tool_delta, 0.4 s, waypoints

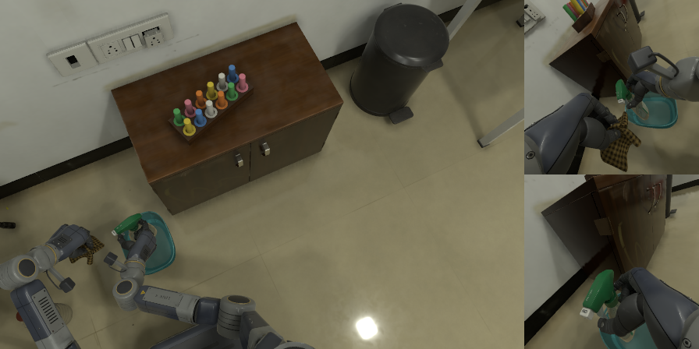R -355 1275 253, -58 59 56, 73 6 68, 34, tips 15 11 124, 15 77 126, 6 43 74, -10 41 66, -21 39 59. L -449 1185 183, 0 100 0, -50 0 -87, 1, tips 16 -36 125, 22 -52 126, 2 -52 128, -12 -47 122, -28 -49 109. Base. Camera 1479, 4 95 32, 100 -4 0

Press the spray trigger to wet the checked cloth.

R500500500500500500497t500499501i500501500m500500500r500500500l500500500 L500500500500500500499t504463482i497522490m503515492r500500500l500500500 B500500500
